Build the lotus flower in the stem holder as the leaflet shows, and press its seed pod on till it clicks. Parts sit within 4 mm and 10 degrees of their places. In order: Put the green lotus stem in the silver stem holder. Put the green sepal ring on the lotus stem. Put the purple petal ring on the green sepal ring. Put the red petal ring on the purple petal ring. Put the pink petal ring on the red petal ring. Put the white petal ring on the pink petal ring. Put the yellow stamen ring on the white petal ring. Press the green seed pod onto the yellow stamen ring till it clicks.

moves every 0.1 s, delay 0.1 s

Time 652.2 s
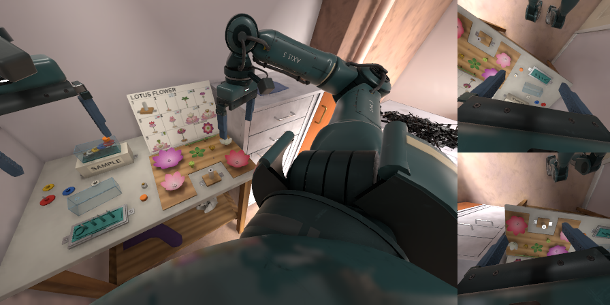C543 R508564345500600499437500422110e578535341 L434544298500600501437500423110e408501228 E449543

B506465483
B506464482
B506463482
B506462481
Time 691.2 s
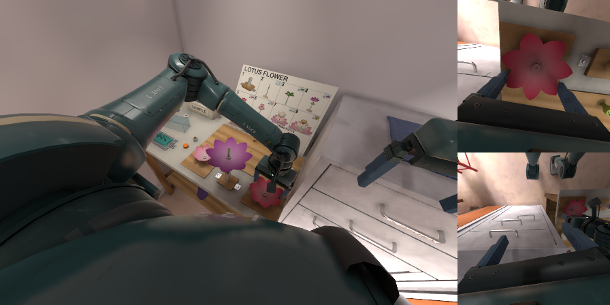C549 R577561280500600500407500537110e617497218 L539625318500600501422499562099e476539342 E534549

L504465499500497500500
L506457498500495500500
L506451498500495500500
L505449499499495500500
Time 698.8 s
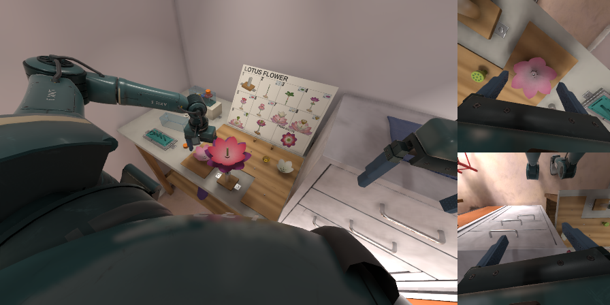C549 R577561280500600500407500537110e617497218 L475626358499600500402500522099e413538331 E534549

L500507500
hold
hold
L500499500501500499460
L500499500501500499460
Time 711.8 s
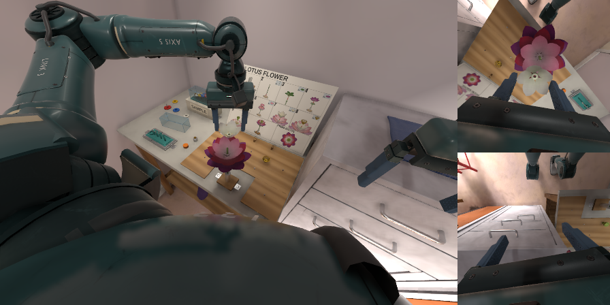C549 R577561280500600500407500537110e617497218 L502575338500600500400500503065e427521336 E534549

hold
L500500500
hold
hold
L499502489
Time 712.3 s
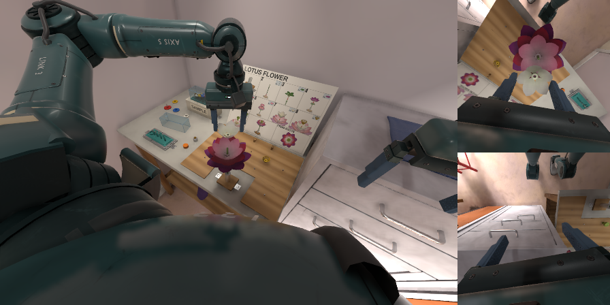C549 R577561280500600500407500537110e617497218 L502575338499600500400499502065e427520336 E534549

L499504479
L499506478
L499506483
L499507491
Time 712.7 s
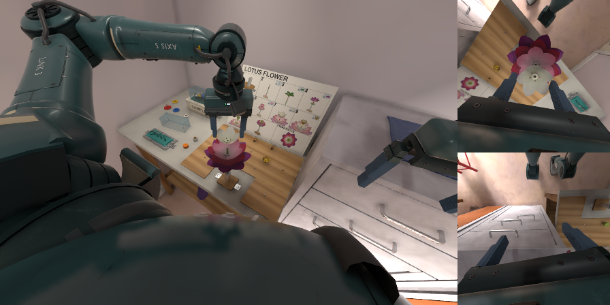C549 R577561280500600500407500537110e617497218 L502577331500600500400500502065e427520336 E534549

L500506497
L500506499
L500506500
hold
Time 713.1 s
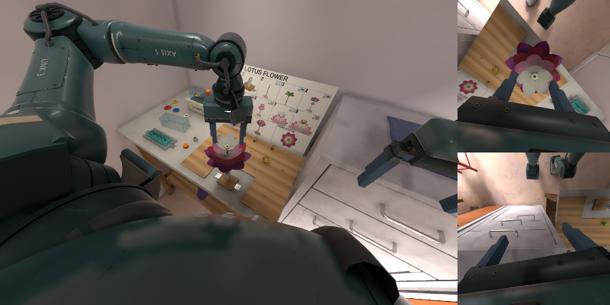C549 R577561280500600500407500537110e617497218 L502580329500600500400500502065e427521336 E534549

hold
L500500500
hold
L500501500
L501506500
L501511500500500500510
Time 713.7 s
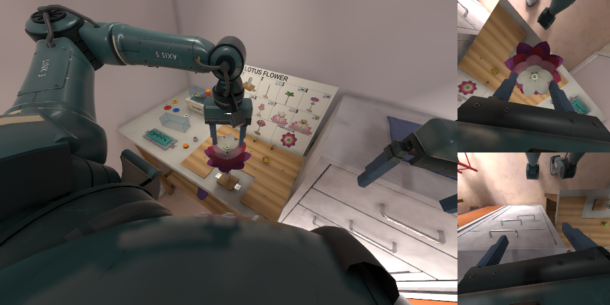C549 R577561280500600500407500537110e617497218 L502581329500600500400500502065e427522336 E534549

L501509500500500500505
hold
hold
hold
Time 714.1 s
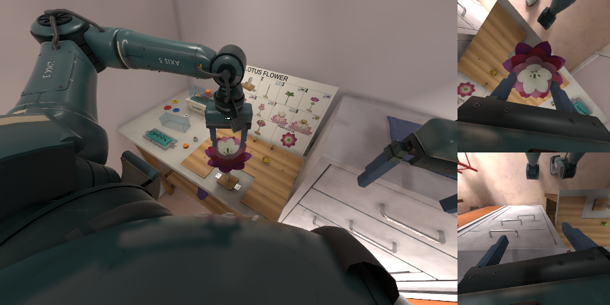C549 R577561280500600500407500537110e617497218 L502584329499600500400499502070e427523337 E534549

hold
L502489501500500500476
L508481504
L523484513500501499500e521489505
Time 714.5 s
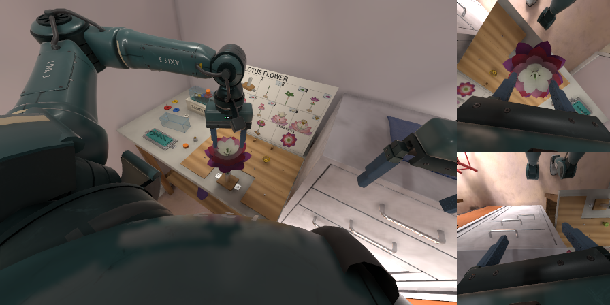C549 R577561280500600500407500537110e617497218 L503581329500600500400500502057e429521337 E534549

L537493523500502500500e535489509
L544498528500502500500e543493510
L547501528500502500500e546497509
L546507527e545502507
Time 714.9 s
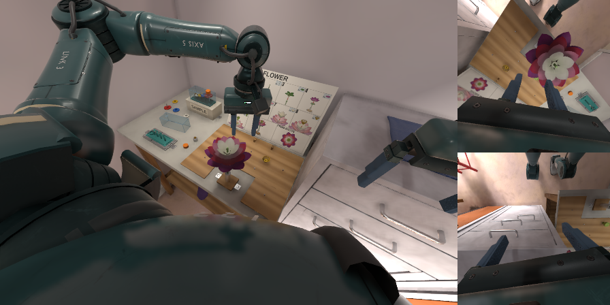C549 R576561280500600500407500537110e617496218 L518578339500600499400500505046e445518341 E534549

L544515526501502499500e544507505
L538527523501503499500e539513504
L531537519501503500500
L522547514501503500500
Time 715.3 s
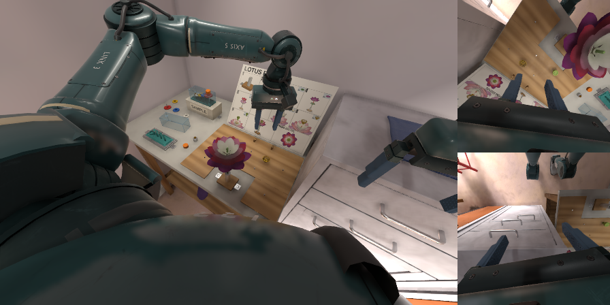C549 R577561280500600500407500537110e617496218 L535586349500600500400500508046e463523343 E534549

L514553509
L508555505500502499500
L505555503500502499500
L504552503501502499500
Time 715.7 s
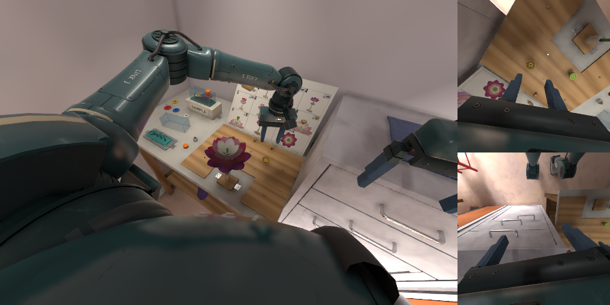C549 R577562280500600500407500537110e617497218 L541607352500600499401500512046e470535343 E534549

L503548502501502500500
L502536502
L502524501500501499500e506509498
L501512501e503502499
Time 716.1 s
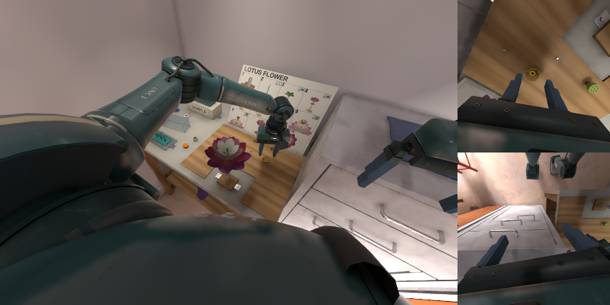C549 R577562280500600500407500537110e617496218 L543625353500600500401500514046e474543342 E534549

L500505500e502502500
L500502500
hold
hold
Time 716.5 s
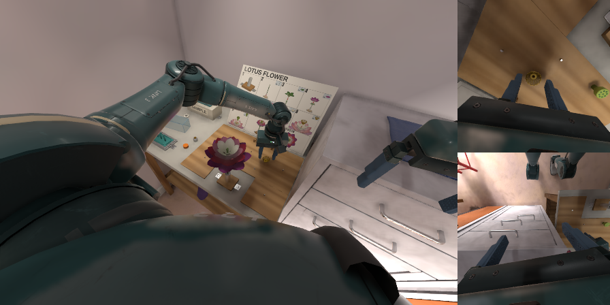C549 R577561280500600500407500537110e617497218 L543628353501600500401501514046e474543342 E534549

L500500500
hold
hold
L500506500
L500511500500500501460
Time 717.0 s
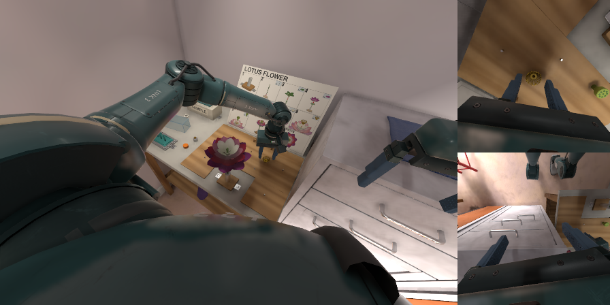C549 R577561280500600500407500537110e617497218 L543629354500600500401500514046e474544342 E534549

L500509500500500501460
L501503500500500500460
L501500500500500500462
hold
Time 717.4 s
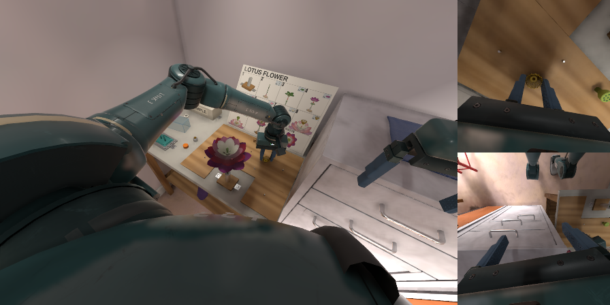C549 R577561280500600500407500537110e617497218 L543631353500600500401500514031e475545342 E534549

hold
hold
hold
L499489500
L499477500
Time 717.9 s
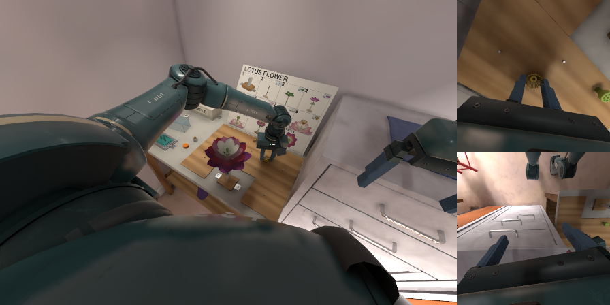C549 R577561280500600500407500537110e617497218 L543629353500600500401500514031e475545342 E534549

L498463499
L497455497500500500500
L496449498
L496447498
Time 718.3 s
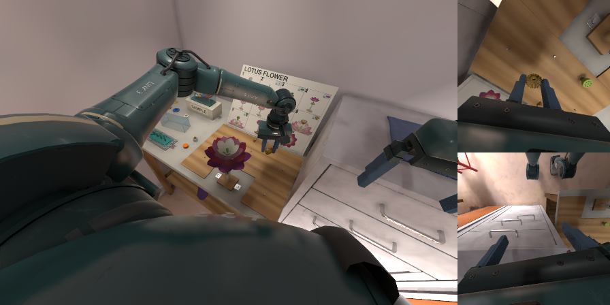C549 R577561280500600500407500537110e617497218 L542611353500600500401500514031e470535343 E534549

L496447497
L494447496
L489449495e484472497
L482452492
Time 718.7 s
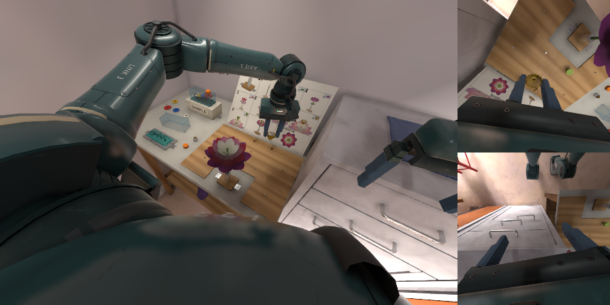C549 R577561280500600500407500537110e617496218 L538586351500600501401500514031e464524342 E534549

L471461488
L462471484
L455485482
L452496480
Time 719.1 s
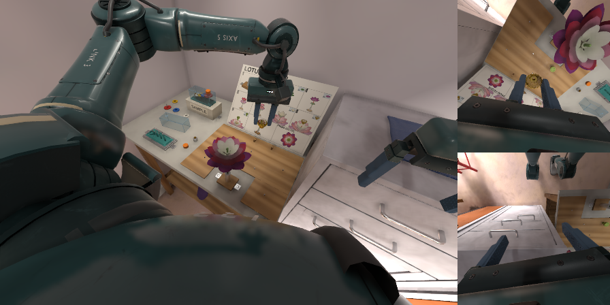C549 R577561280500600500407500537110e617497218 L524576345500600501401500514031e449518341 E534549

L451503480
L456506482
L466506487e467505491
L479504492
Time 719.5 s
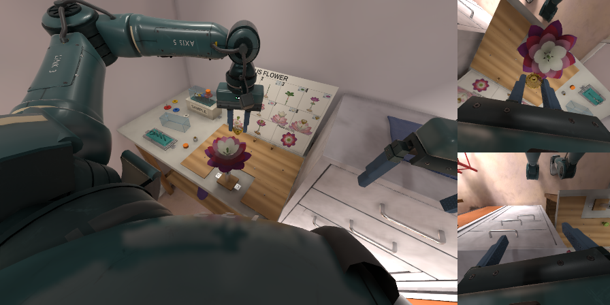C549 R577561280500600500407500537110e617497218 L506577338500600501401500514031e431520337 E534549

L489502495
L495502498
L498501499499500500500
hold
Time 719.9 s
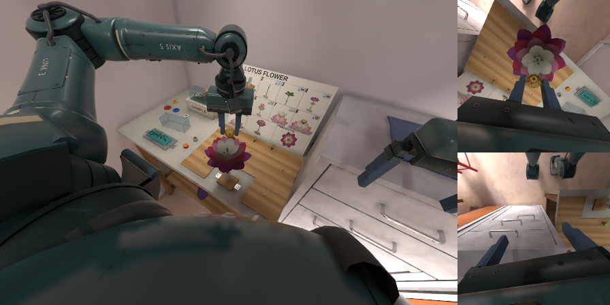C549 R577561280500600500407500537110e617497218 L503578336500600500401500514031e427521336 E534549

hold
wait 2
L498504491
L496507482
L496509481
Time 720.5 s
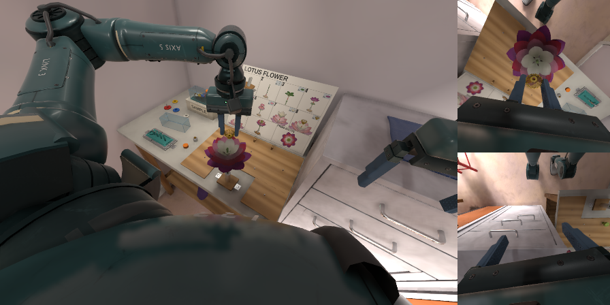C549 R577561280500600500407500537110e617497218 L502579334500600500401500514031e427522336 E534549

L497508486
L498507493
L499507498
L500506500
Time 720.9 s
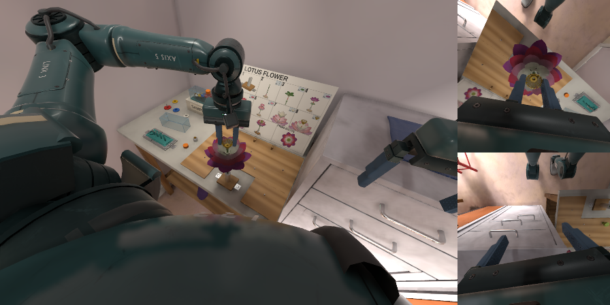C549 R577561280500600500407500537110e617497218 L501582329500600500401500514031e426523336 E534549

L500505500
L500503500
hold
hold
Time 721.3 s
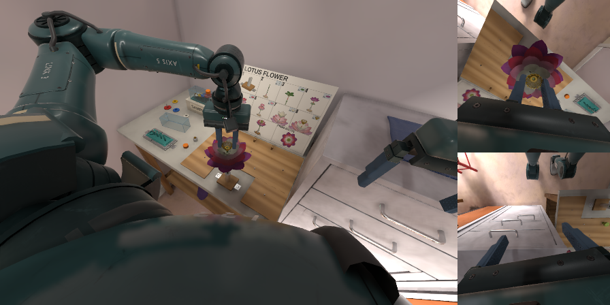C549 R577561280500600500407500537110e617497218 L501584329500600499401500514031e426523336 E534549

L500500500500500500510
L500500500500500500505
hold
hold
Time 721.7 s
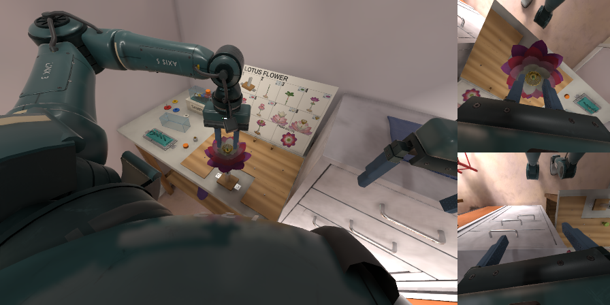C549 R577561280500600500407500537110e617497218 L501584329500600499401500514036e426523336 E534549

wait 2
L501490503500500500504
L501481507500499500500
L502483522498494500500
L502492537497488499500e499497499
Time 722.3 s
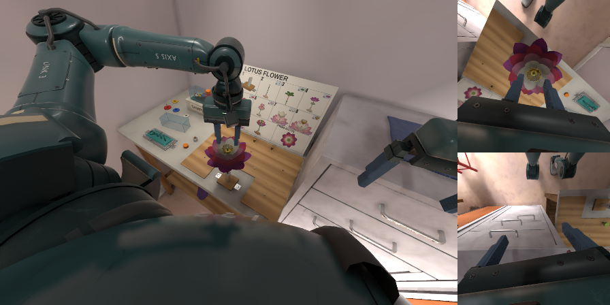C549 R577561280500600500407500537110e617497218 L501578333500600499401500511040e426522336 E534549

L502498547496485499500
L503501549496484499500
L503509546495484499500
L503517541495483498500
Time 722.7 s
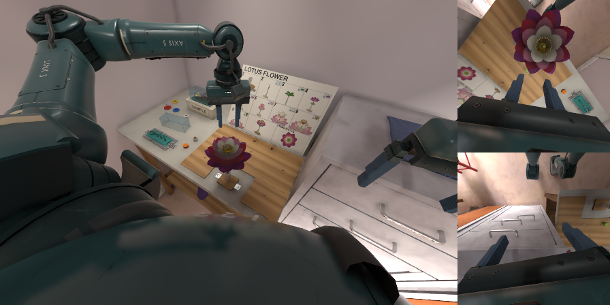C549 R577561280500600500407500537110e617497218 L502578351502600493400502491040e428523337 E534549

L502526529496483498500
L502533519496482498500
L502540509496483499500
L501546503496483499500e503515503
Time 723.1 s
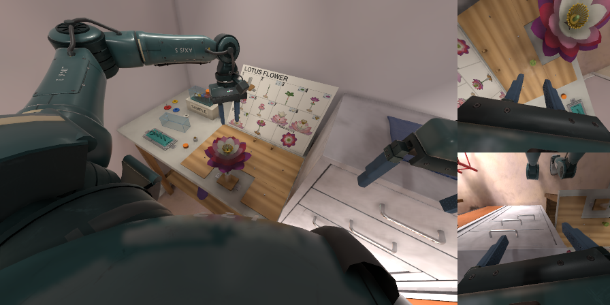C549 R577561280500600500407500537110e617497218 L503590362508599487406503466040e431529339 E534549

L501550498496484498500e501516502
L501551495496484498500e502516502
L500549494496485499500e502519502
L500545494496487499500e502518501
